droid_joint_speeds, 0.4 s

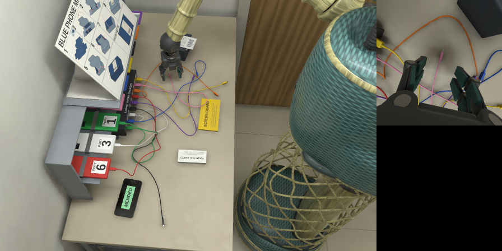R joints 115 0 18 96 -52 -27 106, 755 -78 58, 7 -8 -99, -77 -63 0, 66. Torso joints 818. Base. Camera 183 882 1396, 24 -47 -85, -89 -45 0

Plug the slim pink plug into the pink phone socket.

[-0.01, 0.00, 0.00, -0.01, 0.00, 0.00, -0.01, 0.41, 0.000, 0.000, 0.000, 0.000]
